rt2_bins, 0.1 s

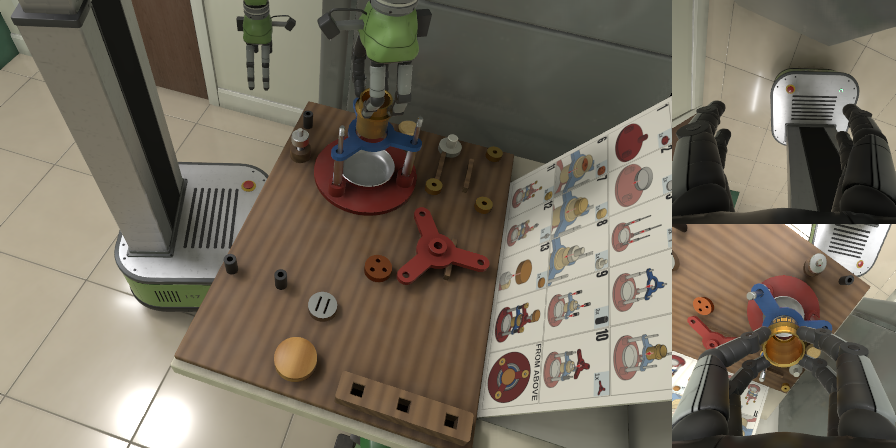R 430 -357 1041, -1 0 -100, -20 98 1, 27, tips 19 -21 145, 18 22 145, -18 23 146, -18 -22 146. L 208 161 696, 0 0 -100, 0 -100 0, 126, tips 18 74 147, 18 -74 147, -18 -74 147, -18 74 147. Base. Camera 330 -929 1526, 6 58 -81, 100 -2 6

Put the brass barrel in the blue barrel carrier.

0 128 128 124 128 128 128 231 128 128 128 128 128 128 128 128 128 128 128 128 128 128 128 128 128 128 0 128 128 128 128 128 128 128 128 128 128 128 128 128 128 128
